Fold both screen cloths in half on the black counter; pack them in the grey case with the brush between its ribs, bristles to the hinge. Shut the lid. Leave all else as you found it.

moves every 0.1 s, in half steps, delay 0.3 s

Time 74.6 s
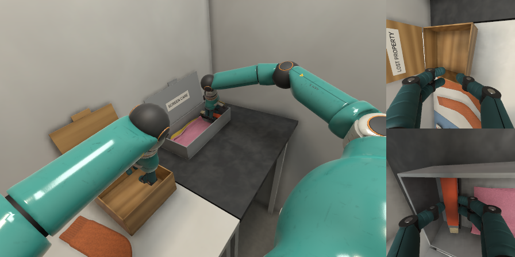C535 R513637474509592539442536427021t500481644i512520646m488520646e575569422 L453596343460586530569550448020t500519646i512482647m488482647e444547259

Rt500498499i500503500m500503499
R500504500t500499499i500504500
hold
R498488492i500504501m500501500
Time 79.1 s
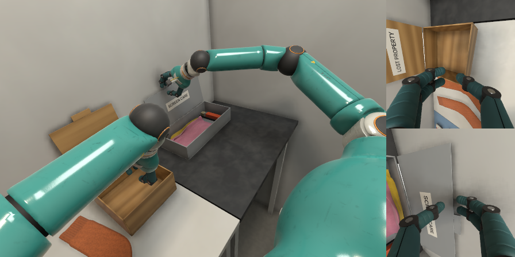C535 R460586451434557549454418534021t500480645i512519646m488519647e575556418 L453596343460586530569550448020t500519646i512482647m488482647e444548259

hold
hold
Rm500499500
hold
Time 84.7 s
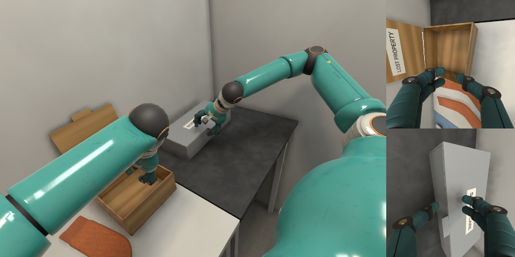C535 R503614422455583533434444550050t500467646i512534647m488533647e599557424 L453596343460586530569550448020t500519646i512482647m488482647e444547259

R553474485m500499500
R518492496498500496500
R500500500
hold
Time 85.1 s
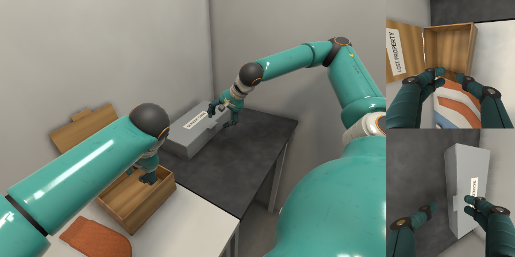C535 R517606418459586530431449552050t500466645i512533647m488533647e613553421 L453596343460586530569550448020t500519646i512482647m488482647e444547259

hold
hold
hold
hold
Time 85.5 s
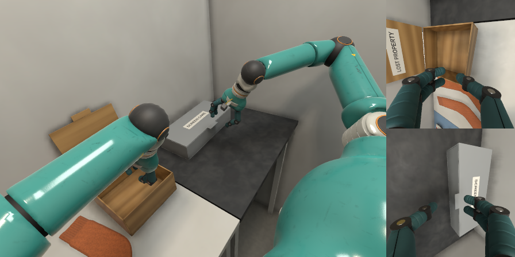C535 R517606418460587530431450552050t500466645i512533647m488533647e612553421 L453596343460586530569550448020t500519646i512482647m488482647e444547259

hold
hold
hold
hold
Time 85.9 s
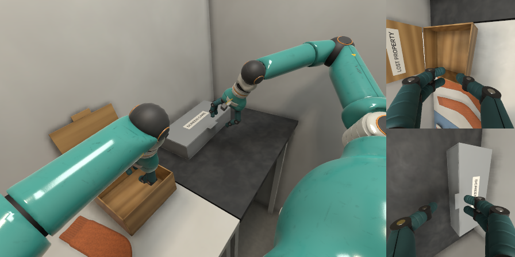C535 R516606418460587530431450552050t500466645i512533647m488533647e612553421 L453596343460586530569550448020t500519646i512482647m488482647e444547259

hold
hold
hold
hold
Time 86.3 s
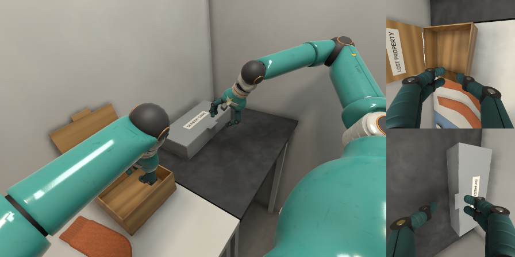C535 R516606418460587530431450552050t500466645i512533647m488533647e612553421 L453596343460586530569550448020t500519646i512482647m488482647e444547259

done
